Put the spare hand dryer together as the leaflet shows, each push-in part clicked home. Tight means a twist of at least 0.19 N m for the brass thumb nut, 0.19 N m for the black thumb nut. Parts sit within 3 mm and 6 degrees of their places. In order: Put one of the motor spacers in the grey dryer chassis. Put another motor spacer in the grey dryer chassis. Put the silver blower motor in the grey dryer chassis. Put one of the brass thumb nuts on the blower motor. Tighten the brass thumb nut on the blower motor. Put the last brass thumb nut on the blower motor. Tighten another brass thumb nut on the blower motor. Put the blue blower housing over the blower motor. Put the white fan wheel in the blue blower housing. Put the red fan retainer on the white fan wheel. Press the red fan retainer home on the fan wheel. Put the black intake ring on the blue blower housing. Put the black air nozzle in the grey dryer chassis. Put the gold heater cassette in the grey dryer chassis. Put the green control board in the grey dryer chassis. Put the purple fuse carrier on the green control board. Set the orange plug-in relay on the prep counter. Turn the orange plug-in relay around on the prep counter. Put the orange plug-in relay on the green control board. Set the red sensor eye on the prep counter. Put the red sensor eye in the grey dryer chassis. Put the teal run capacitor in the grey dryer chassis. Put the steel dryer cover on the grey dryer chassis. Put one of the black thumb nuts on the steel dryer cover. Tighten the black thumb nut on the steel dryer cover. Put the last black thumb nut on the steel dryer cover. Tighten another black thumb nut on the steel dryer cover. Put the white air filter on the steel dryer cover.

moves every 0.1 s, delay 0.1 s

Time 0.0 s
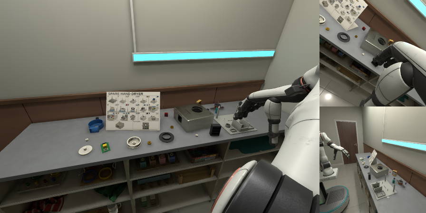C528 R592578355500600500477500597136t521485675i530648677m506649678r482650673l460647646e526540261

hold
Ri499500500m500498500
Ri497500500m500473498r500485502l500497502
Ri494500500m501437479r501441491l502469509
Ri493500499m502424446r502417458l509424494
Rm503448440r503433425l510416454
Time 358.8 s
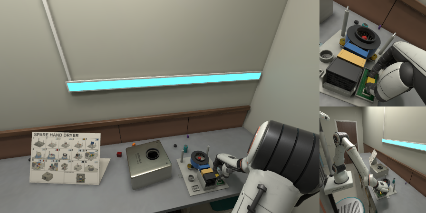C528 R586683378483599501488497599004t519548676i524582678m509564589r486561579l468559572e557548292

Rt504523492i503477491
Rt505522493i504478492
Rt504516495i503483494
R502497500t501506499i501494498
R501498500t499500500i499500500
Rt499499500i499501500
Rt499498500i499502500
R501499499t500497500
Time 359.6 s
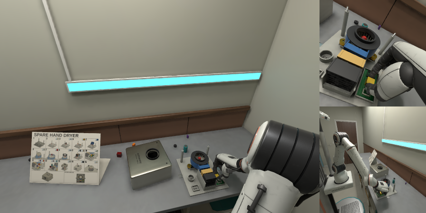C528 R586683378483599501488497599006t519547676i522585678m509564589r486561579l468559572e557548292

Rt499496499i499503499
Rt499496500
Ri500502500
R500496500t501496500i499506500m500500503r500500504l500499502
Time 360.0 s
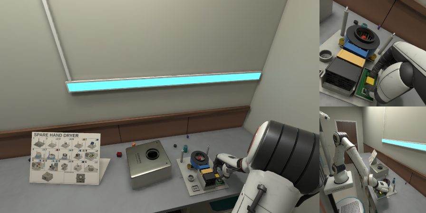C528 R587683378484599501488497599012t519542676i522588677m509564589r486561579l468559572e557548292

R500489500t502494500i500509500m500498510r500497508l501497507
R499477500m500499507r500498505l501498505
R498464501500501500500m499499509r500497507l501498508
R497455506500503500500t501499501m499499507r500498507
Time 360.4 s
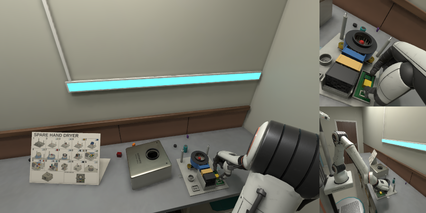C528 R586674378484599502489496599022t520537676i522597677m509563598r486558587l469556579e552545287

R496452514500506500500m500498506l501499505
R493455524500510500500m500500503r500500503
R489463534501514499500m500501502l501500502
R486475540501516499500m500501502r500500501
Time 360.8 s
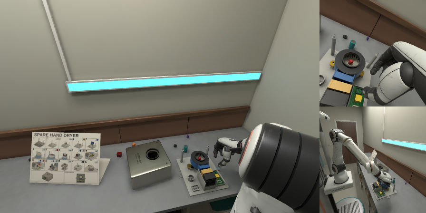C528 R584655389485599504503496600022t521536677i522597678m509561604r486557593l470555584e543542281

R486487542501518500500
R487496541502518500500
R488502537502515499500
R488504533502514499500
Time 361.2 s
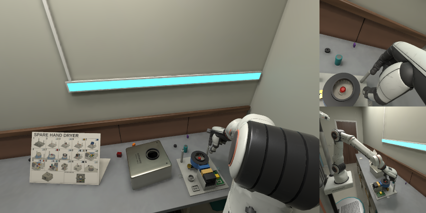C528 R579652404486599508526496597022t521536677i522597678m509562605r486557594l470555585e542542284

R490504528502512499500
R491504524502510500500
R493503521502509500500
R493503520502509500500
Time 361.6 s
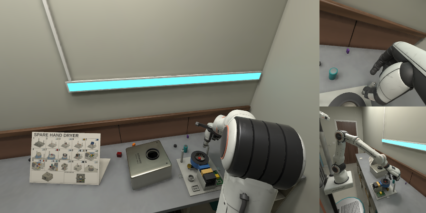C528 R575653417487599512542495591022t521536677i522597678m509562605r486557594l470555585e541544291

R493503519502509500500
R493503519502508500500
R493503520502508500500
R492503522501510501500
